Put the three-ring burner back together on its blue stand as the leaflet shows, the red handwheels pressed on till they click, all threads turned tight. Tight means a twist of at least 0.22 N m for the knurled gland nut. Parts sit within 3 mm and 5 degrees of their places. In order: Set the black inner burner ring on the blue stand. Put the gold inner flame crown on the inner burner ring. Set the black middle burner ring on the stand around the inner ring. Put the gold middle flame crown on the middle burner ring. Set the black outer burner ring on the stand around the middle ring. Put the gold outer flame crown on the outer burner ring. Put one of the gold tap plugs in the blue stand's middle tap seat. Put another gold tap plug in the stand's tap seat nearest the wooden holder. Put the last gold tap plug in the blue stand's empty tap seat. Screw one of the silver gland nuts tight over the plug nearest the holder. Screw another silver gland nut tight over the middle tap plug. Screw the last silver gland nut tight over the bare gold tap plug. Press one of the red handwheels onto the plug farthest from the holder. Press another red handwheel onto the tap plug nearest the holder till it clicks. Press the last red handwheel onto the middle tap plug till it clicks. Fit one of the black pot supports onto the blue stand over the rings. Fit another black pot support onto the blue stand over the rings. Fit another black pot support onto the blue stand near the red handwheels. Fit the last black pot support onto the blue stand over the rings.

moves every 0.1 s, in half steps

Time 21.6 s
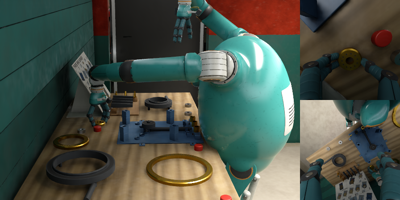C516 R538559703500600500453500412126t500425646i512574647m488574647e568535761 L437654689500600501437501422050t500534645i512467646m488467646e480583629

Lt500489498i500509499m500509499
hold
Lt500488498i500510499m500510499
Lt500487498i500511499m500511499
hold
Lt500485497i500512498m500513498
hold
L501504497t500484496i500514498m500514497
L503498496498502501500t500483495
L511480494498506501500t500482495i500515497m500515497
L522458490500512500500
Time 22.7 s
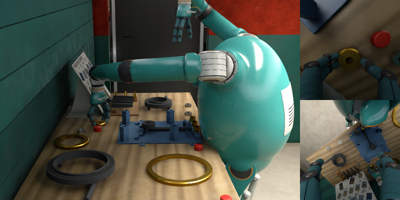C516 R537559703501600500453500412126t500425646i512574647m488574647e568535761 L437654688500600500437500423049t500533645i512467646m488467646e478582627

L541436483500522500500t500480495i500516497m500516497
L556430474500530500500
L568434470500534500500t500479494i500518496m500517496
L577442465499536498500
L585458463498538496500e493464440
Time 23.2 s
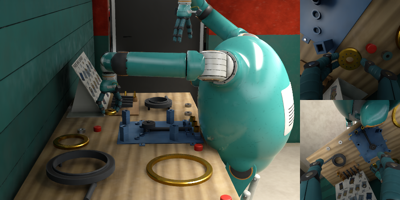C516 R538559703500600500453500412126t500425646i512574647m488574647e568535761 L453636681499600500418499443048t500533645i512467646m488468646e473570610

L591472462501538497500e496470446
L596488459501538497500
L599498456499538498500
L599500456499538498500
L598500458499536498500
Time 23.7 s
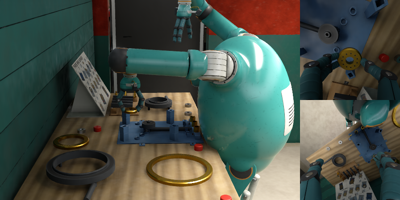C516 R538559703500600500453500412126t500425646i512574647m488574647e568535761 L476633671499600500404499472048t500533645i512467646m488468646e473565596

L589504463501534497500
L576510468501528497500
L551516477499520498500
L531520486499512498500
L513516495
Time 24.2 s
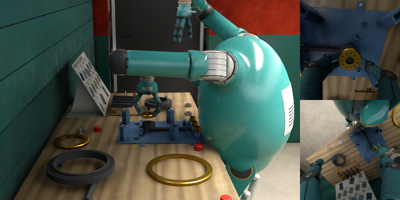C516 R538559703500600500453500412126t500425646i512574647m488574647e568535761 L496636662500600501400500497048t500533645i512467646m488468646e473567592

L504510500
L500504500499500498500
L500502500
hold
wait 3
L500502500
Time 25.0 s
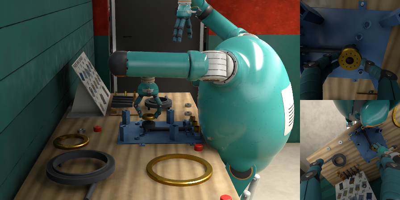C516 R538559703500600500453500412126t500425646i512574647m488574647e568535761 L496637662501600500400501498048t500533645i512467646m488468646e473568592

L500504500
L500508500498500501500
L500510500
L501510502497500499500
L499510503
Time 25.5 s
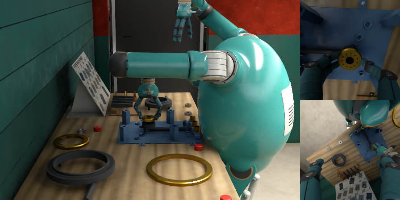C516 R538559703500600500453500412126t500425646i512574647m488574647e568535761 L496639662501600499400501498048t500533645i512467646m488468646e473569593

L498510501
L500510500
L500508500
L500508500
L500510500
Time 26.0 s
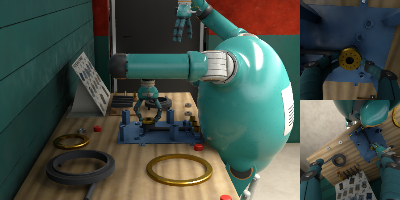C516 R538559703500600500453500412126t500425646i512574647m488574647e568535761 L496642662501600499400501498048t500533645i512467646m488468646e473570594

L500510500
L500510500
L502510499
L500500500
L499498498
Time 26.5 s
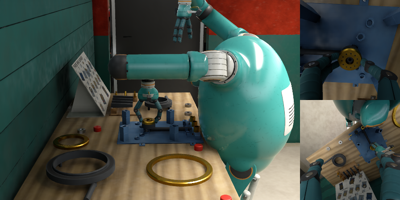C516 R538559703500600500453500412126t500425646i512574647m488574647e568535761 L496643662501600499400501498048t500533645i512467646m488468646e473571594

L499500498
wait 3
Lt500485497i500513498m500512498
Lt500496499i500504499m500504499
Lt500501500i500499500m500499500
Lt500502500i500498500m500498500
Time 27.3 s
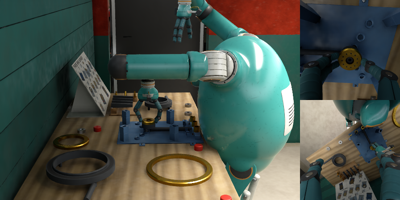C516 R538559703500600500453500412126t500425646i512574647m488574647e568535761 L496643662501600499400501498051t500535645i512466647m488467646e473571594

Lt500503500i500497500m500497500
Lt500504500i500496500m500496500
Lt500509500i500492500m500491500
Lt500507500
Lm500495500
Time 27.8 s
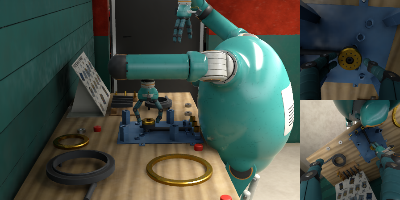C516 R538559703500600500453500412126t500425646i512574647m488574647e568535761 L496643662501600499400501498066t500543645i512459647m488459646e473571594

hold
R499504503 L499496498
R495512507e513496507 L498490496
R488532520e529496516 L493474490
R483550532e540500524 L483456482
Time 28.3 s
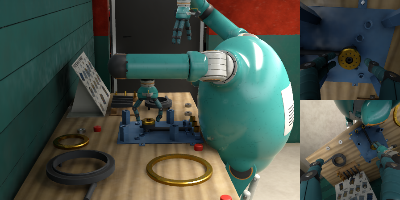C516 R536562705501600500453500412126t500425646i512574647m488574647e571535763 L496640661501600499400501498069t500544645i512457647m488458646e473569592

R475572543e543508529 L473438471
R468586551e532526530 L467430461500500500500
R467592557e522544532 L462430455
R467590557501502502500 L456432451
R467592557 L451452442
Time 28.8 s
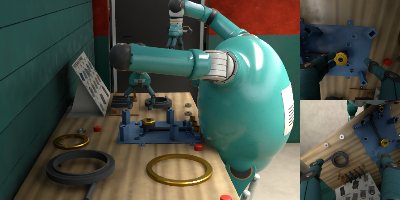C516 R529585718501600500452500412126t500425646i512574647m488574647e579543771 L487623651501600499400501498069t500544645i512457647m488458646e476559578

R467590557 L445468436501500502500
R467592557 L440486428
R467592557 L437496425
R467592557 L435500426
R467592557 L438500427
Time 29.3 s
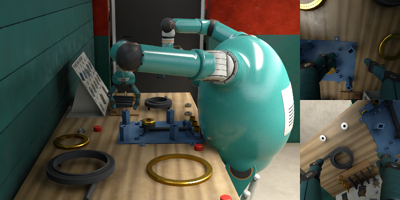C516 R521607732500600500452500412126t500425646i512574647m488574647e581557776 L473618634501600500400501498069t500544645i512457647m488458646e484556559

R469592556 L447502435
R469590556 L458502448
R468590554 L471500468
R471588552503502501500 L484500483
R475574543
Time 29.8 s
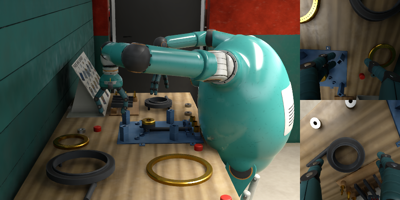C516 R512634748501600500451500413126t500425646i512574647m488574647e580570777 L461618620501600500400501498069t500544645i512457647m488458646e488555552

R482558530
R491534516
R497516506
R498504501
hold
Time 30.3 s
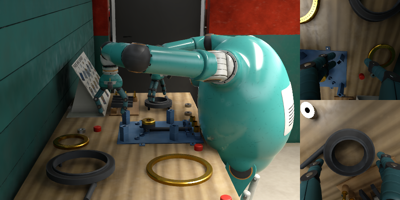C516 R509642752500600500451500413126t500425646i512574647m488574647e579575776 L461618620500600500400500498069t500544645i512457647m488458646e488555552

R500502500
hold
R500500500
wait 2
Rt500498499i500502499m500502499
Rt500491495i500509496m500509496
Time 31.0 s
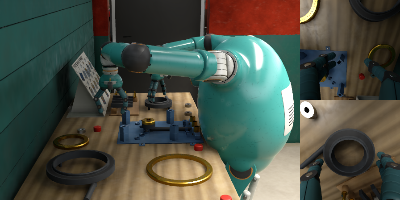C516 R509642752500600501451501413126t500424645i512575646m488575646e579575776 L461618620501600500400501498069t500544645i512457647m488458646e488555552

Rt500482488i500519489m500519489
Rt500477483i500524484m500524484
Rt500481484i500521485m500521485
Rt500489490
hold
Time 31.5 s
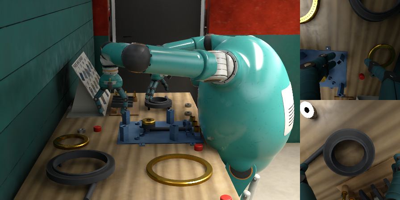C516 R509642752500600501451500413126t500399626i512601629m488601629e579575776 L461618620501600500400501498069t500544645i512457647m488458646e488555552

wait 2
Rt500508508i500490506m500490506
R500504500t500512511i500487509m500487509
R501508502497500499500t500512510i500487508m500487508
R503512501t500515510i500489507m500489507
R504514503t500515510i500490507m500490507
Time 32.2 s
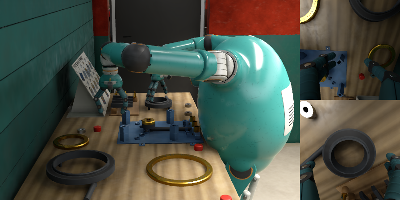C516 R509644752500600499451500413126t500412637i512588638m488588638e579575776 L461619620501600500400501498069t500544645i512457647m488458646e488555552

R502516504499498498500t500512508i500488508m500488508
R501520502t500510505i500488507m500488507
R500526500t500503501i500495502m500495502
R502530499t500516505i500488504m500488504
R503536501t500513504i500493502m500493502
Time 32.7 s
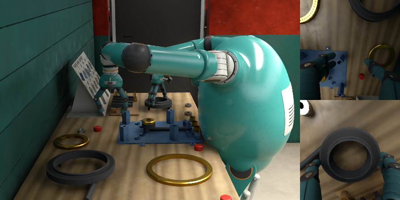C516 R509648753501600499452500412126t500420643i512578644m488578644e579578776 L461618620500600500400500498069t500544645i512457647m488458646e488555552

R502530499t500513505i500492503m500493503
R504526498t500514506i500491504
Rt500516506i500489504m500490504
Rt500518507i500488505
hold
Rt500519508i500486506m500488505
Rt500520508m500487505
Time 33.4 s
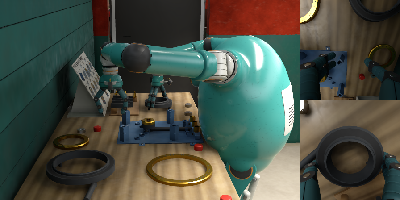C516 R509651753501600499452500412126t500419642i512580643m488580643e579579776 L461619620501600500400501498069t500544645i512457647m488458646e488555552

Rt500522508i500485506m500486505
R504514498
Rt500524508i500483506m500485505
hold
Rt500525508i500482506m500484506
Rt500526509i500481507m500483507
hold
Rt500528509i500479507m500481507
hold
Rt500530509i500478508m500480507
Rt500532509i500478508m500479507
R504510498
R503504494497502499500t500533509i500476508m500478507
R500486484497508499500t500534509i500474508m500477507
R499466469500518500500
R491442446501532502500t500536509i500473508m500475508
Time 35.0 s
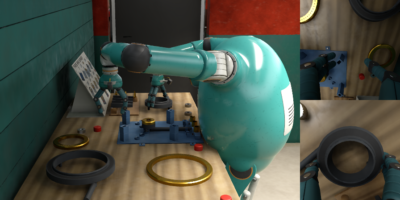C516 R510650751502600499449500414126t500420643i512580643m488579643e578579776 L461619620501600500400501498069t500544645i512457647m488458646e488555552

R487428430501542502500e471464488 L501500497
R488428418500548500500t500538509i500471509m500473508e463464481
R487428414499552498500e455470476
R486436407499552498500t500539509i500469509m500472508e450476470
R487456405499552498500t500540509i500468509m500471509e444484464
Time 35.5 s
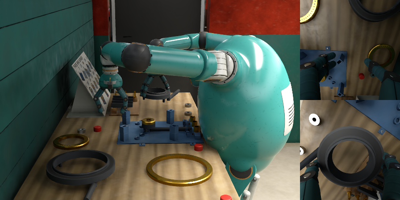C516 R506631729500600499416500446126t500421643i512580643m488580643e568571771 L461618620500600500400500498069t500544645i512457647m488458646e489555552

R486472398500552500500t500541509i500467509m500470509e441490459
R484484395500554500500t500542509i500466509m500469509e435494451
R485494392499554498500t500543508m500468508e434500445
R485496392499552498500t500544508i500465509e435500438
R484500390500552500500t500545508i500464509m500467508e437500429
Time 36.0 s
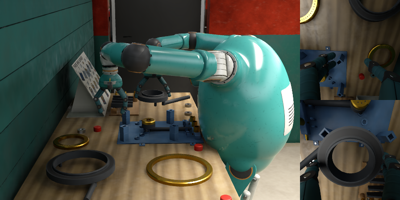C516 R502627701500600500400500492126t500421643i512580643m488580643e551570757 L461618620500600500400500498069t500544645i512457647m488458646e488555552

R487504391500554500500t500546508i500463509m500466509e440504426
R487508391499554498500e444506421
R486514394499552498500e449508418
R485516401500548500500e459510420
R489522413498542501500e467514427
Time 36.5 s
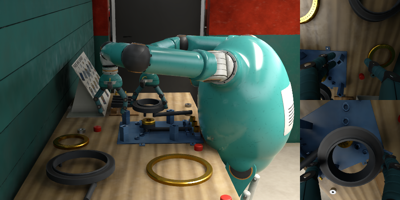C516 R498631673500600501408500539126t500421643i512580643m488580643e537572736 L461618620500600500400500498069t500544645i512457647m488458646e488555552

R493528436498530501500e478516446
R495536462499520498500e488520465
R496536484e496522484
R500528496498502501500e500518496
R503518501e501512502
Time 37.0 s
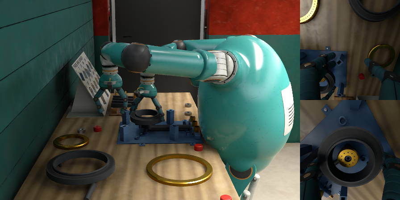C516 R496640663500600501416500554126t500421643i512580643m488580643e533577727 L461618620500600500400500498069t500544645i512457647m488458646e488555552

R500506500i500462509m500465509e501504502
R500500500
hold
R500496500499500498500
R500494500
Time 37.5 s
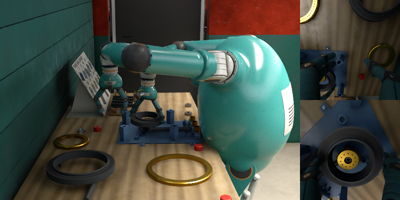C516 R496642663500600501416499554126t500421643i512580643m488580643e533578727 L461618620501600500400501498069t500544645i512457647m488458646e489555552

hold
hold
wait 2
R503496501497500499500
R504498500
R507500501495498498500
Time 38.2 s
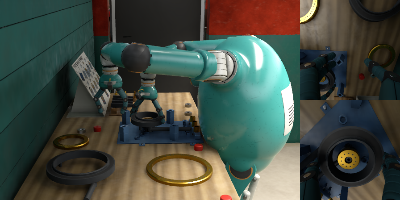C516 R497643663500600499416500554126t500421643i512580643m488580643e534578728 L461619620501600500400501498069t500544645i512457647m488458646e488555552

R509500500
R507502501496498497500
R504502500
R503504501497500499500
R502506499
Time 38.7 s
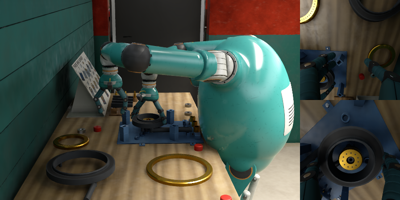C516 R498644663501600497415502553126t500421643i512580643m488580643e534580729 L461619620501600500400501498069t500544645i512457647m488458646e488555552

R500506500t500545508i500461509
R500506500
R500506500
R502506499
R500506500
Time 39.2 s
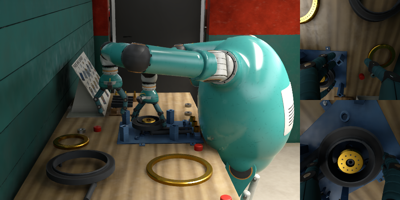C516 R498647663501600497415502553126t500421643i512580643m488580643e535582729 L461619620501600500400501498069t500544645i512457647m488458646e488555552

R503506501
R503506501
R502506499
R502506499
R502506499
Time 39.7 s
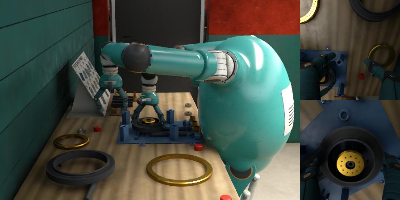C516 R498649663500600497415502553126t500421643i512580643m488580643e535583729 L461618620501600500400501498069t500544645i512457647m488458646e489555552

R503508501
R500496500
hold
hold
hold
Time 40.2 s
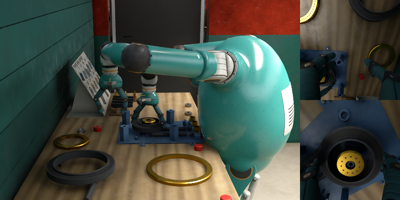C516 R498649663500600497415502553126t500421643i512580643m488580643e535583729 L461619620501600500400501498069t500544645i512457647m488458646e488555552

R501496502
hold
R503502501500500500500t500533508i500470509m500473508
Rt500511504i500490504m500491504
R502500499t500499500i500501500m500501500
R502500499t500498499i500502499m500502499
Rt500498498i500503498m500503498
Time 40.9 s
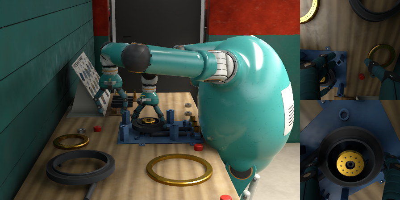C516 R498649663500600497415502553126t500418642i512583642m488582642e535583729 L461619620501600500400501498069t500544645i512457647m488458646e488555552

Rt500497497i500503497m500503497
Rt500490493i500508493m500509493
Rt500492494
Rt500495496i500503497m500504497
Rt500499499i500500501 Lt500504500i500496500m500496500
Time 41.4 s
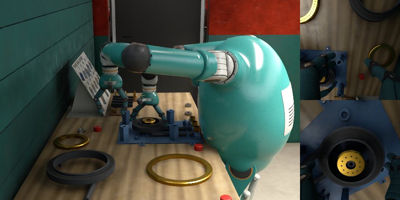C516 R498649663500600497415502553126t500410635i512590636m488591636e535583729 L461619620501600500400501498069t500544645i512457647m488458646e488555552

R501496502m500498501 L496502500500498500500t500512500i500488500m500488500
R502488504t500502502i500498502m500496503 L488506504500496500500t500520500i500480500m500480500
R507472508t500510507i500489507m500489508 L473516508500492500500t500526500i500476500m500476500
R513454516i500486509m500489508 L454526511500486500500i500481500m500480500
R522434529t500511507i500487508m500488507 L436536516500478500500t500511500i500488499m500487499
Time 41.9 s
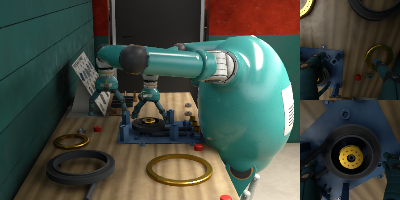C516 R500643664500600497415502553126t500417641i512582642m488582642e535580732 L455622622501600500400501492122t500571646i512431647m488431647e486558555

R530422538t500510505i500488505m500487505 L426542519500474500500t500505500
R535422545502500499500t500509503i500487502m500487503 L420546520500474500500t500502500i500498500m500498500
R540428549t500508502i500489501m500490502 L417546520500474500500
R547442557502500499500i500489500m500488500e533460557 L417546520501472502500
R553460565502500499500t500504500i500489500m500489500 L420546520499472503500
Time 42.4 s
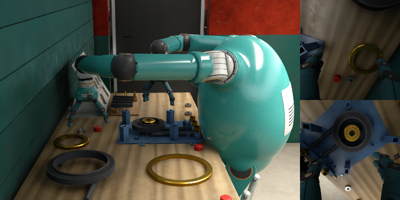C516 R510624677500600498415501553117t500430646i512563647m488565647e542569746 L434633627502600501405502467126t500575645i512426647m488425646e478567569

R560480572502500499500t500508500i500489500m500489500 L422546519498474501500
R562494578502500499500t500510500i500489500m500489500 L426546519500476500500
R563500579502500499500t500510500i500489500m500489500 L441540516501480502500
R564500577t500509500i500489500m500489500 L458532511499486503500
R557500567502500499500t500508500i500489500m500489500 L478520505499492503500
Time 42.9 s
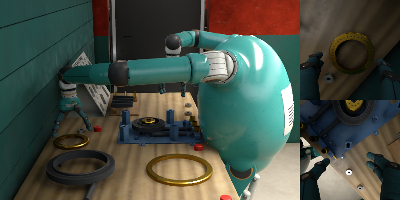C516 R525622695500600499415500553090t500441646i512548647m488549647e559567765 L417644632502600501413502450126t500575645i512426647m488426646e473576586

R545500553t500509500i500489500m500489500 L489510501
R527500533t500509500i500490500m500489500
R513500516t500510500i500495500m500495500
R505500504502500499500t500510500i500496500m500495500 L500500500
R501500502t500509500
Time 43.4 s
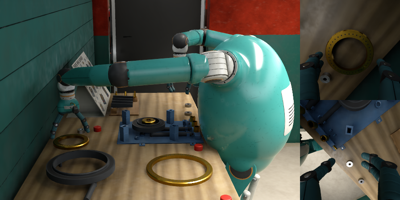C516 R534622705500600500415500553062t500456646i512535647m488535647e569567771 L415646632501600501414501448126t500575645i512426647m488426646e473576587

Ri500499500m500499500
Rt500508498i500492498m500492498
Rt500503500i500499500m500499500
R500500500t500507499i500495499m500496499
Rt500501500i500503500m500503500
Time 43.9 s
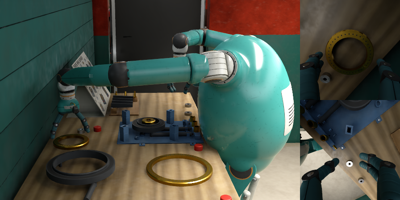C516 R534622705500600500415500553047t500467645i512530646m488530646e569567771 L415646632501600501414501448126t500575645i512426647m488426646e473576587

Ri500502500
hold
Lt500504498i500495498m500496498
Lt500513492i500486493m500486493
Lt500522485i500477486m500477486
Lt500522483i500477484m500477484
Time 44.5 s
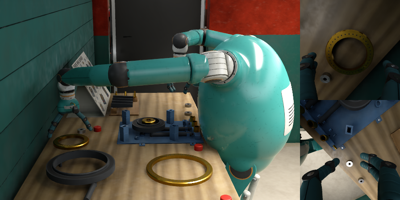C516 R534622705500600500415500553050t500466645i512532646m488533646e569567771 L415646632501600501414501448126t500591636i512410638m488410638e473576587

Lt500515487i500484488m500484488
hold
hold
hold
L500502500t500496504i500504503m500504503
Lt500488510i500513508m500513508
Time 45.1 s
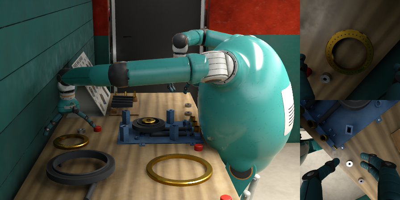C516 R534622705500600500415500553050t500466645i512532646m488533646e569567771 L415646632501600501414501448126t500602626i512398629m488398629e473576587

L500506500t500488510
L501510502t500487510i500511507m500511507
L501514502t500488508i500510506m500510506
L501516502t500489507i500513508m500513508
L503520501501500497500t500489507i500512508m500513508
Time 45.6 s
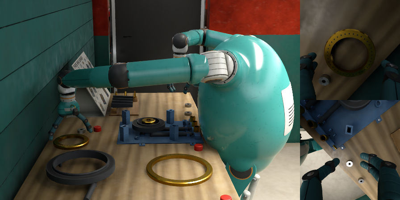C516 R534622705500600500415500553050t500466645i512532646m488533646e569567771 L415649632501600501415501448126t500582641i512417641m488417641e473578588

L503524501t500491505i500511506m500511506
L500528500t500499500i500501500m500501500
L500528500t500491503i500508502m500507502
L503524501t500495502i500503501m500503501
L502520499t500494503i500504502m500504502
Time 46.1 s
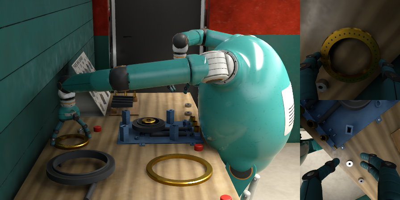C516 R534622705500600500415500553050t500466645i512532646m488533646e569567771 L415653632502600501415502448126t500579643i512423644m488423644e473581590

hold
hold
Lt500491504i500507503
Lt500490504i500508503m500507503
hold
Lt500488505i500510504m500509504
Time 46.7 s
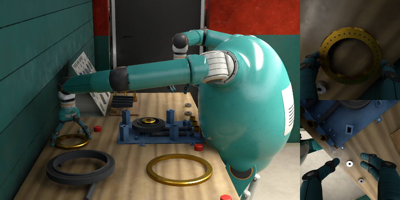C516 R534622705500600500415500553050t500466645i512532646m488533646e569567771 L416655633502600501415502448126t500581643i512422644m488422644e473581590

hold
Lt500487505i500511504m500511504
Lt500486506i500512505
L502506499t500485506i500513505m500512504
L502504499t500483506
hold
Lt500481507i500514505m500513505
Li500515505m500514505
Lt500480507i500516506m500515506
L502504499t500479507i500517506m500516506
L502500499t500477507i500518506
L504494500
L514482504500506500500t500476508i500519506m500518506
L526464511501514502500t500475508i500520507m500519506
